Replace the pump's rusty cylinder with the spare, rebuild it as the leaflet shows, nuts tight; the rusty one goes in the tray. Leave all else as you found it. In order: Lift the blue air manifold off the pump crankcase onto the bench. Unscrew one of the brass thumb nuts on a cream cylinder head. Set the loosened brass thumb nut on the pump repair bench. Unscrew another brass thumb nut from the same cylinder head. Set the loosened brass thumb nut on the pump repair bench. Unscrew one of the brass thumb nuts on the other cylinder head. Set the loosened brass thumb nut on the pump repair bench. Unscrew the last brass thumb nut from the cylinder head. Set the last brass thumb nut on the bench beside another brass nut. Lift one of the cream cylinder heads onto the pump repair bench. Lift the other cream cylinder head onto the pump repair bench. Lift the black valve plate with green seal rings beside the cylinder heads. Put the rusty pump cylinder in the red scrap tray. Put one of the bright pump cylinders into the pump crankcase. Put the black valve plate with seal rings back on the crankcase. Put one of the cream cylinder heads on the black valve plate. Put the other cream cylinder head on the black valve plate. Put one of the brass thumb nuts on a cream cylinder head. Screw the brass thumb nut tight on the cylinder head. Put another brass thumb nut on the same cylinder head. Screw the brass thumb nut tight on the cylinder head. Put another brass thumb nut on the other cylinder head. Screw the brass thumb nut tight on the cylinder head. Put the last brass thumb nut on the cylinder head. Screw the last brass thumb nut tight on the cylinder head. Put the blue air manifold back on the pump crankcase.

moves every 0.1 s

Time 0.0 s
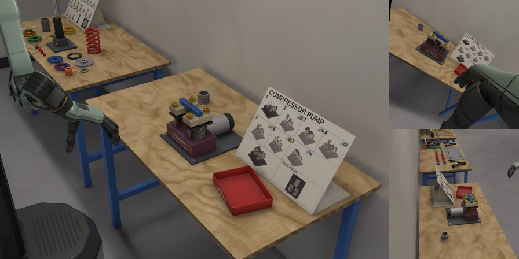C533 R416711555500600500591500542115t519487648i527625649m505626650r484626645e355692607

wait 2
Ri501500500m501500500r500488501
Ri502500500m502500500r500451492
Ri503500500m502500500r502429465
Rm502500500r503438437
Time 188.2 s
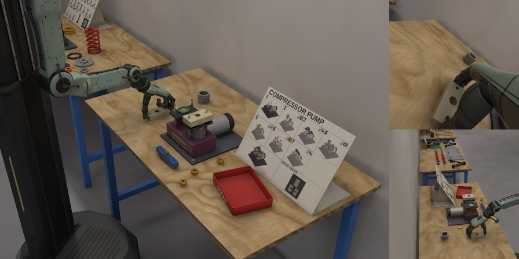C533 R455774710500600500584500555103t520495649i531617650m508617650r487551567e372696631

Rt500499500i500502500m500502500
Rt500495500i500506500m500506500r500500502
Rt500492498i500507499m500508500r500499506
Rt500494499i500504500m500506500r500498509
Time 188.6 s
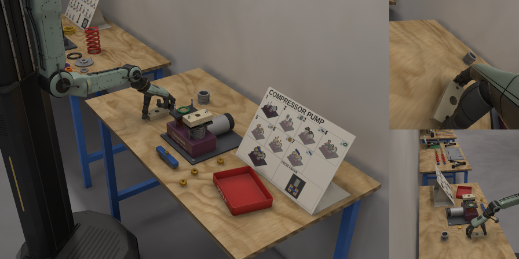C533 R455774710500600500584500554115t520488648i531623650m509624650r487550571e372696631

Ri500502500r500498508
R500494500r500499506
R500486500r500500504
R500474500
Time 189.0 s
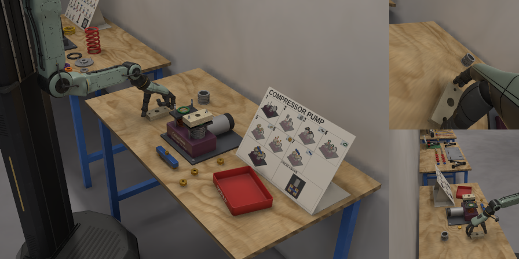C533 R455770710500600500584500554115t519488648i531623650m509625650r487548579e372696630

R500463500
R500454500500500500500
R500450500
R501448498
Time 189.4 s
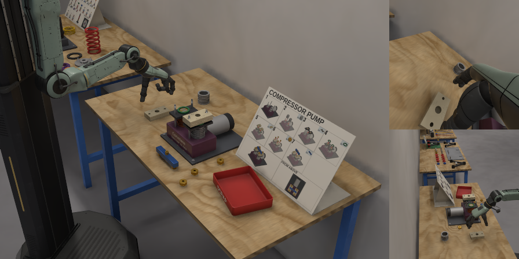C533 R455749709500600500584499554115t519488648i531623650m509625650r487549580e370696629

R503448495
R508450489
R513453482
R518461473
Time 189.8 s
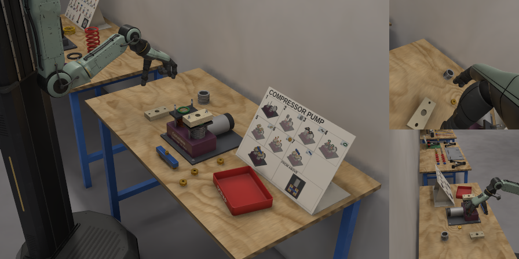C533 R459728703501600501584499554115t519488648i531623650m509625650r487549580e371696631

R523471465
R527481460
R529489457
R529495456
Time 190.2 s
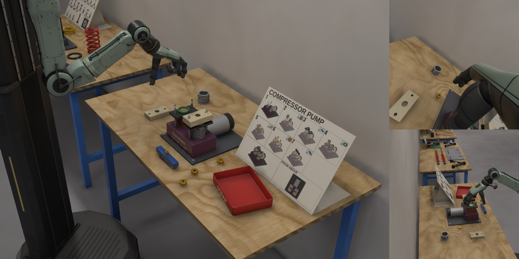C533 R470721685500600501584500555115t519488648i531623650m509625650r487549580e374696633

R529499456
R529500456
R530500456
R530500456
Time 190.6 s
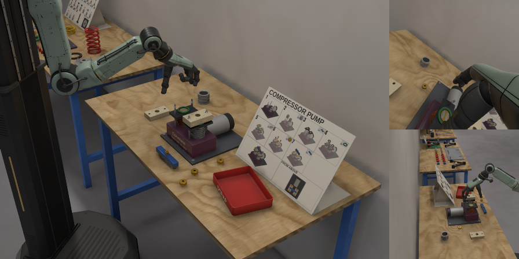C533 R483721666500600501584500555115t519488648i531623650m509625650r487549580e380696635

R529500456
R529500456
R529500456
R525505462
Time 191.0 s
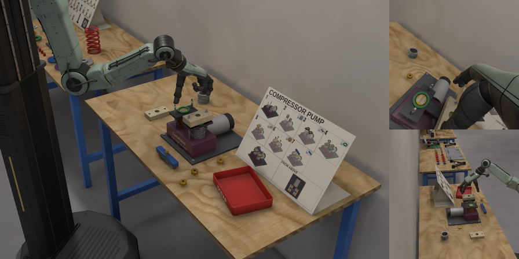C533 R496721647500600501584500555115t519488648i531623650m509625650r487549580e392695633

R519514471
R511526483
R504536494i500501500
R500534500t500503501i500497500m500496500
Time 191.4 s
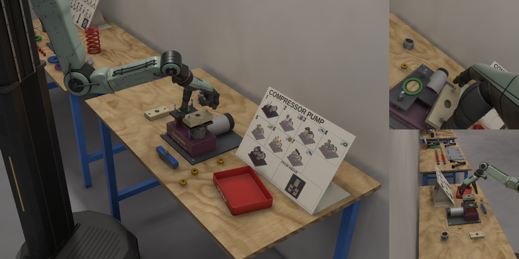C533 R500733640499600500584500555115t519488648i531623650m509625650r487549580e395694632

R499525501t500507501i500493500m500493500
R499514501t500510501i500490500m500490500
R499505500t500511500i500495500m500489500
Rt500502501i500500501m499500500
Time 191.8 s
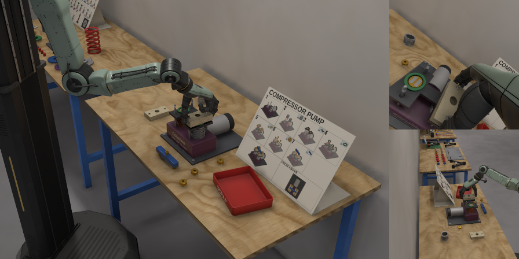C533 R500738640500600500584500554101t520496648i531616650m509616650r487549580e393695632

Rt500511503i500495502m499497501r500500497
Rt500521503i499489502m500492500r500500496
R500495500t500525502i499487501m500489500
R500488500i499487502m500488500r500500497
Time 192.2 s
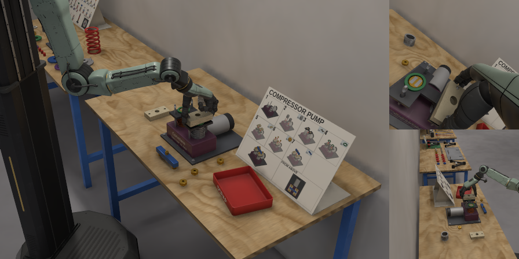C533 R499737640500600500584500554099t519499650i531617650m508617650r487549576e393695632

R501475500i499486502r500500497
R500463500r500500497
R496463507r500500497
R490471516r500501497
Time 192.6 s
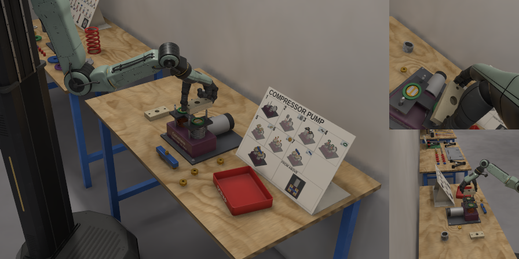C533 R498723642501600500584500554099t519498650i531616651m508617650r487549572e395694632

R482483527
R475493537t502522502r500501497
R472498543
R471499543
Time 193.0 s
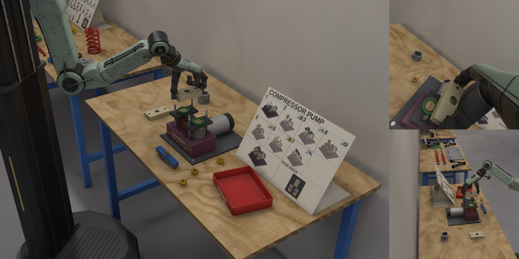C533 R488720659500600499584500554099t520498650i531616651m508616650r487550569e387695635

R472502543r500502498
R472505542
R473512540
R475520538
